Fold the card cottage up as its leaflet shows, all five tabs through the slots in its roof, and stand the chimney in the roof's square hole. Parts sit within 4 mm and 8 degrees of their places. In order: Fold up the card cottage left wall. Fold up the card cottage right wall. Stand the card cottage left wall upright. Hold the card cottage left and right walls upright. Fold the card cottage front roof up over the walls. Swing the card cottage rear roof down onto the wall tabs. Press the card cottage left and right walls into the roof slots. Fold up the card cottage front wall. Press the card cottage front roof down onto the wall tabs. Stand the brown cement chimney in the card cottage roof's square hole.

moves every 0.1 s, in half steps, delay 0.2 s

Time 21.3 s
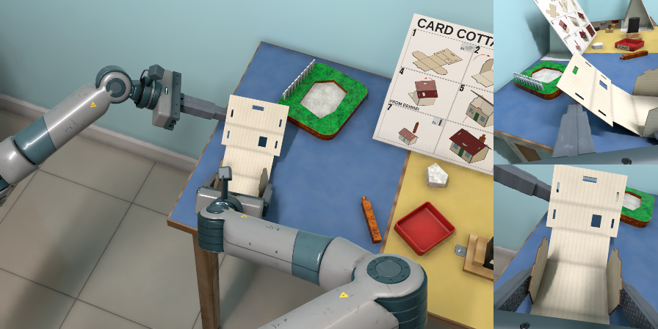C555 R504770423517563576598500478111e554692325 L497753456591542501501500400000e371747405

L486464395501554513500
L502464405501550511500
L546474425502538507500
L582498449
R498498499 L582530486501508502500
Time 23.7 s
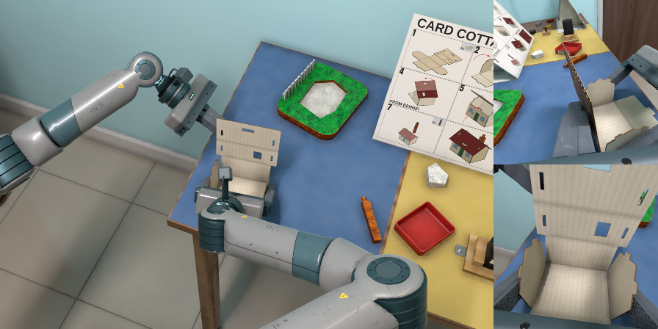C555 R505770424517561577598500478121e554692325 L507750433579550466461500408000e385735408

R511490567529500493500 L493500480e494518490
R509492554524500494490 L494494484e498512491
R506492533518500496492 L493470486500496500500
L495448486500492500500
L493454478500482500500
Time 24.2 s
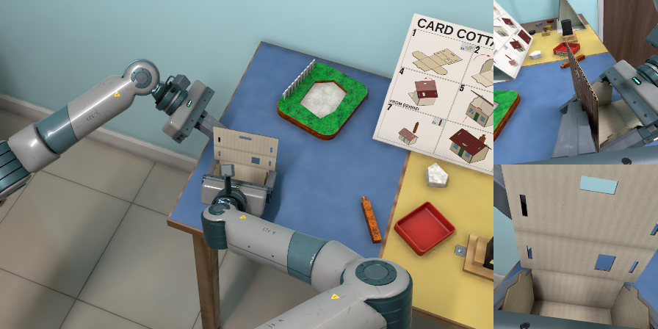C555 R508768437519545587598500478111e552700328 L507751429580550467462500408000e383739407

R498498501 L490478468500474500500
L490504466500474500500
L491514471500480500500
hold
hold
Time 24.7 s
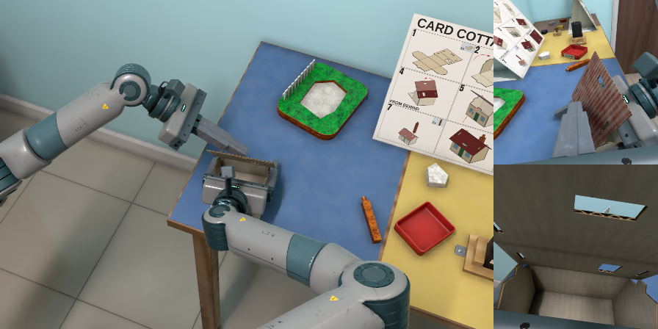C555 R508768438519542589598500478113e551702328 L505745425584551479475501403000e378742406

L499502496498498499500
hold
hold
hold
L500502494
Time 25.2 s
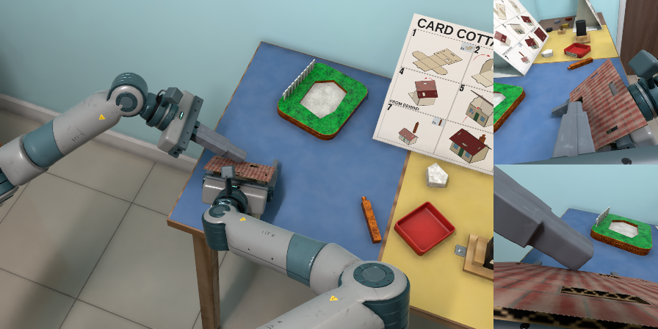C555 R508768439519542589598500478113e551702328 L505747424584550482479500402000e376745405

L498504491
L497508487
L496510484
L496512482
L496512484
hold
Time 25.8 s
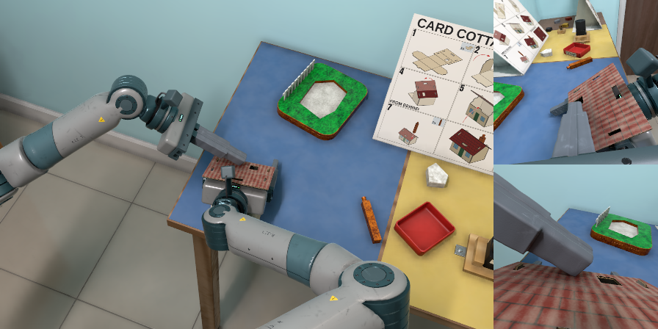C555 R508768438519542589598500478113e551702328 L505748423584550482479500402000e375746404

hold
L501496498
L502484507
L502482509
hold
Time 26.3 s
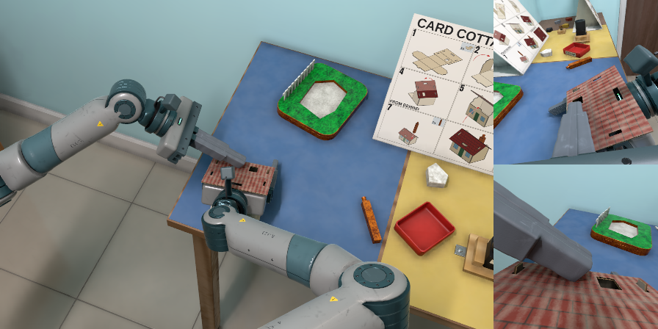C555 R508768438519542589598500479113e551703327 L505748422585550482479501402000e374747403

hold
hold
hold
hold
R498498499500500500509 L474494506
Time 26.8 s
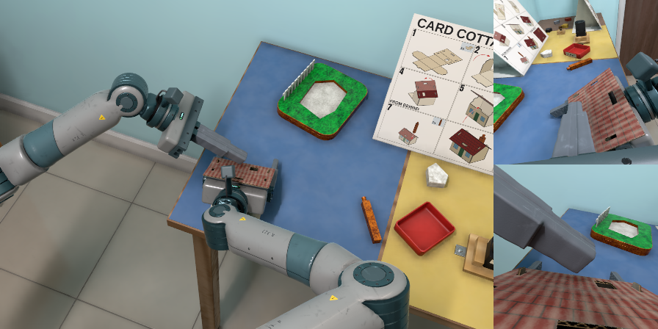C555 R508768439520542589598500478113e551702328 L505747423584550481478500402000e376745405

R497498495498500499500 L445492512
R491500471487500503500 L411490524501500498500e430516506
R484502442476500504500 L390494527500500494500
R480504420467500508500e515446490 L384514517499500489500
R480506412465500507500e513442491 L392532503497502487500
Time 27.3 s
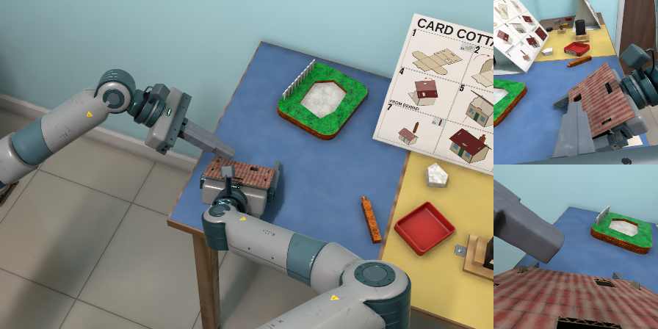C555 R507768437519545587598500478122e551702328 L497746425585550482479500402000e370746406

R482506427469500506500e510450494 L423534494497502489500
R487504449478500505500
hold
R499500487
hold
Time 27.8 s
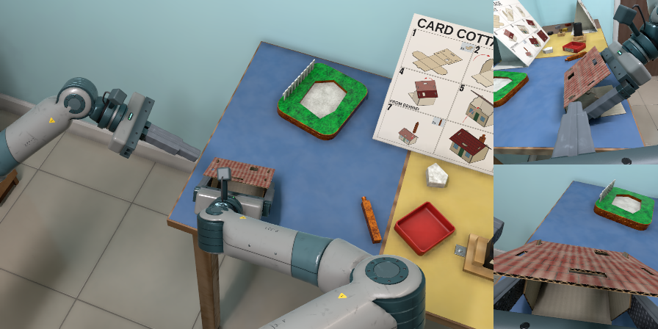C555 R504770423517561577598500478122e554692325 L480750426588544481478500402000e353754402

hold
hold
R499498498498500499486 L496510493499500496540
L493524488500498494540
R499498498 L492542481498498493540
R497496497 L494556476499500496540
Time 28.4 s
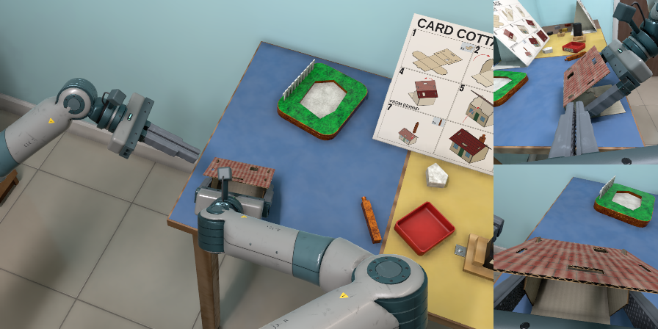C555 R504770422517563576598500478111e554691325 L480751426588544480478500402019e352754401

R497480497500500500496 L499576465499500498540
R499460498 L506590454501500498540
R499444498 L524574455500500500529
R499442498 L545546464
R498458499 L565520472
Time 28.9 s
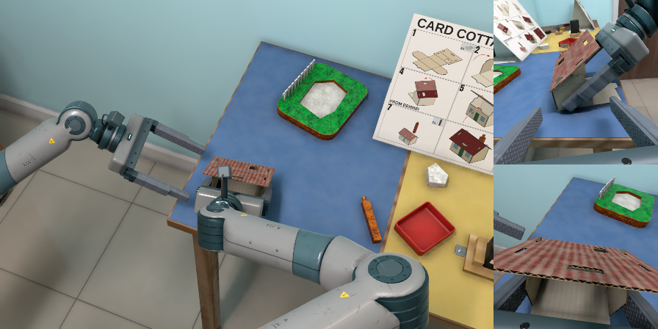C555 R504768422517563576598500478111e555690325 L480763421589541480478500402120e349761394

R498480499 L572508479
R498514499 L556502492e557498496
R498540499 L534498505
R498554499 L514498518
R496552499 L507496522
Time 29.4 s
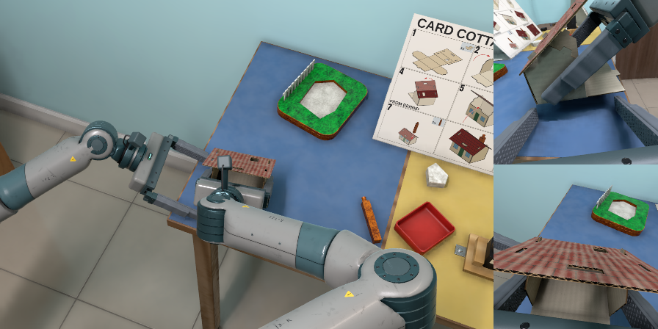C555 R504761422517563576598500478111e555685324 L491769416589541480478500402128e358764391

R497536497 L505496520
hold
hold
hold
hold
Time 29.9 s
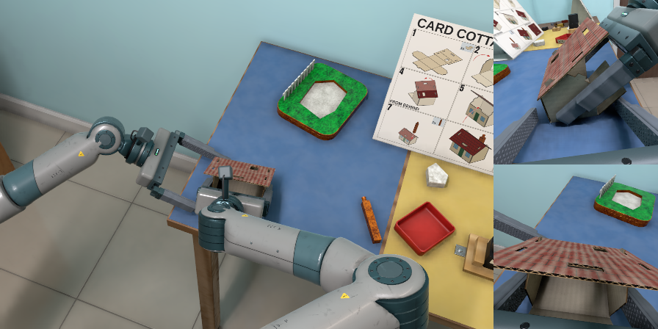C555 R504770422517563576598500478111e555691325 L493769419589541480478500402128e361762392

hold
L499496502500498500460
L499498504500498500460
L499498504500498500460
R497502497500500500500 L499500504500500500481
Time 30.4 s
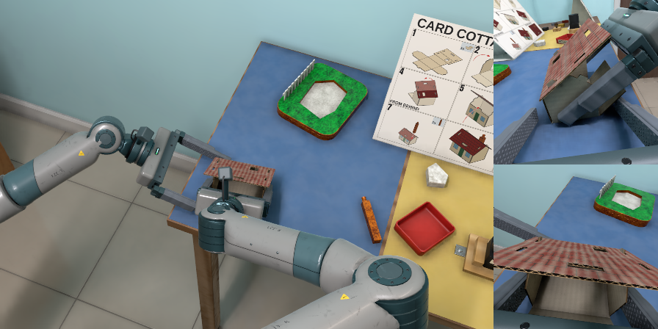C555 R504770422517563576598500478111e555691325 L493769420589541480478500402113e361762392

hold
hold
hold
L499498498500500500497
hold
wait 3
